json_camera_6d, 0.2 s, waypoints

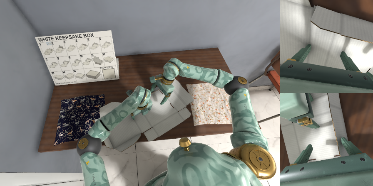R 101 17 809, -28 66 70, -51 -72 48, 94. L 8 114 799, 1 49 87, 85 -46 24, 96. Base. Camera 764, -2 -50 -87
{"right": {"position": [0.101, 0.017, 0.809], "rotation": [-0.815, 0.222, -0.535, -0.507, -0.719, 0.475], "gripper": 0.094}, "left": {"position": [0.008, 0.114, 0.799], "rotation": [-0.521, -0.743, 0.421, 0.854, -0.461, 0.242], "gripper": 0.096}, "base": [0.000, 0.000, 0.000]}

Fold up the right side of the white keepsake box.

{"right": {"position": [0.089, -0.006, 0.810], "rotation": [-0.818, 0.218, -0.532, -0.506, -0.713, 0.486], "gripper": 0.094}, "left": {"position": [0.007, 0.121, 0.811], "rotation": [-0.529, -0.738, 0.419, 0.849, -0.464, 0.255], "gripper": 0.096}, "base": [0.000, 0.000, 0.000]}
